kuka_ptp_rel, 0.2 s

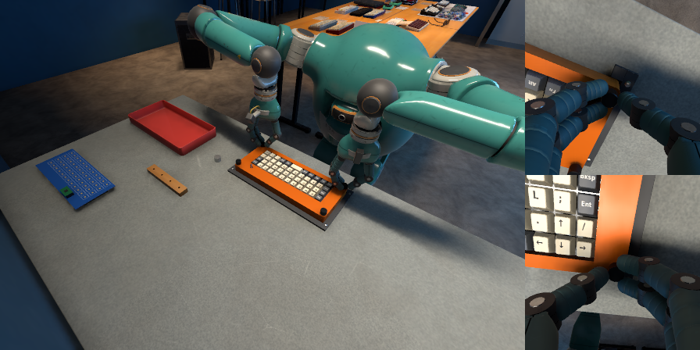R joints 128 71 -82 128 104 -84 163, 405 -134 45, 0 0 -100, 20 -98 0, 7, tips 0 -12 145, 12 12 146, -12 12 146. L joints 116 70 -67 129 -79 92 -163, 402 139 44, -1 0 -100, -36 93 0, 8, tips 0 13 146, 12 -12 147, -12 -12 147. Torso joints 317. Base. Camera 887 257 501, -56 -46 -69, -64 76 1

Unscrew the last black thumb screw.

R: GRIP(0.0)
L: GRIP(0.0)
L: SET_thumb({thumb_x 0.0, thumb_y -3.7, thumb_z -2.1})
L: SET_index({index_x 0.0, index_y 2.8, index_z -1.1})
L: SET_middle({middle_x 0.0, middle_y 2.9, middle_z -0.9})
